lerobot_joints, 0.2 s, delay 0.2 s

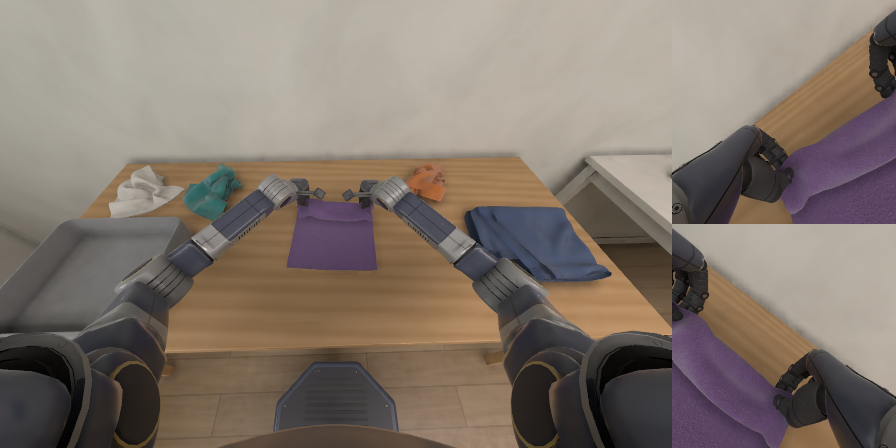R joints 28 52 -71 75 23 -55 42, 645 -96 857, 15 9 -98, 98 8 16, 3, tips 16 39 123, 20 59 127, 5 56 126, -13 49 122, -27 51 110. L joints 29 55 -74 73 26 -53 42, 653 105 857, 15 -8 -98, -98 9 -16, 3, tips 17 -43 121, 18 -63 126, 3 -60 125, -13 -55 122, -27 -56 109. Torso joints 572. Base. Head 0 52. Camera 109 0 1427, 62 0 -79, 0 -100 0
{"right_j1.pos": 27.8, "right_j2.pos": 52.5, "right_j3.pos": -71.3, "right_j4.pos": 74.8, "right_j5.pos": 23.4, "right_j6.pos": -55.3, "right_j7.pos": 42.2, "right_grip.pos": 3, "right_thumb_x.pos": 16.4, "right_thumb_y.pos": 39.1, "right_thumb_z.pos": 122.6, "right_index_x.pos": 20.3, "right_index_y.pos": 58.5, "right_index_z.pos": 126.6, "right_middle_x.pos": 5.0, "right_middle_y.pos": 56.4, "right_middle_z.pos": 125.6, "right_ring_x.pos": -12.9, "right_ring_y.pos": 49.2, "right_ring_z.pos": 121.7, "right_little_x.pos": -27.2, "right_little_y.pos": 50.9, "right_little_z.pos": 109.7, "left_j1.pos": 29.0, "left_j2.pos": 54.8, "left_j3.pos": -73.8, "left_j4.pos": 73.3, "left_j5.pos": 26.3, "left_j6.pos": -53.0, "left_j7.pos": 41.7, "left_grip.pos": 3, "left_thumb_x.pos": 17.1, "left_thumb_y.pos": -43.2, "left_thumb_z.pos": 121.1, "left_index_x.pos": 18.2, "left_index_y.pos": -63.3, "left_index_z.pos": 125.9, "left_middle_x.pos": 3.2, "left_middle_y.pos": -59.5, "left_middle_z.pos": 125.2, "left_ring_x.pos": -12.6, "left_ring_y.pos": -54.7, "left_ring_z.pos": 122.0, "left_little_x.pos": -27.2, "left_little_y.pos": -56.5, "left_little_z.pos": 109.3, "t1.pos": 572.3, "forward.pos": 0.0, "left.pos": 0.0, "turn_left.pos": 0.0, "pan.pos": -0.1, "tilt.pos": 51.7}

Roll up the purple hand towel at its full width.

{"right_j1.pos": 34.3, "right_j2.pos": 46.0, "right_j3.pos": -74.5, "right_j4.pos": 85.3, "right_j5.pos": 11.1, "right_j6.pos": -53.3, "right_j7.pos": 47.3, "right_grip.pos": 0, "right_thumb_x.pos": 19.5, "right_thumb_y.pos": 71.1, "right_thumb_z.pos": 105.7, "right_index_x.pos": 19.5, "right_index_y.pos": 33.1, "right_index_z.pos": 115.1, "right_middle_x.pos": 5.0, "right_middle_y.pos": 44.7, "right_middle_z.pos": 120.1, "right_ring_x.pos": -12.8, "right_ring_y.pos": 48.7, "right_ring_z.pos": 121.5, "right_little_x.pos": -27.2, "right_little_y.pos": 49.8, "right_little_z.pos": 109.7, "left_j1.pos": 35.4, "left_j2.pos": 49.1, "left_j3.pos": -76.6, "left_j4.pos": 83.6, "left_j5.pos": 14.4, "left_j6.pos": -51.5, "left_j7.pos": 47.4, "left_grip.pos": 0, "left_thumb_x.pos": 20.3, "left_thumb_y.pos": -70.4, "left_thumb_z.pos": 107.2, "left_index_x.pos": 20.3, "left_index_y.pos": -40.9, "left_index_z.pos": 117.3, "left_middle_x.pos": 4.9, "left_middle_y.pos": -48.5, "left_middle_z.pos": 120.1, "left_ring_x.pos": -13.0, "left_ring_y.pos": -54.5, "left_ring_z.pos": 121.2, "left_little_x.pos": -27.2, "left_little_y.pos": -55.4, "left_little_z.pos": 109.3, "t1.pos": 572.3, "forward.pos": 0.0, "left.pos": 0.0, "turn_left.pos": 0.0, "pan.pos": 0.0, "tilt.pos": 51.7}
